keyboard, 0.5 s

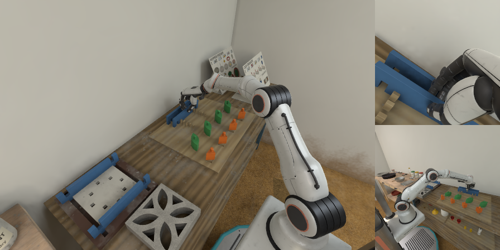R -2 659 988, -16 98 11, -82 -19 55, 9, tips 21 51 176, 34 81 178, 9 82 177, -14 57 91, -30 56 82. Base. Camera 736, 0 63 78, 100 -1 0

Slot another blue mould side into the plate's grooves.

> a13 r80 s21 q1 x9 thumb 1 6 -4 index -1 -4 -2 middle -1 -4 -1 ring 0 1 -6 little 0 2 -5
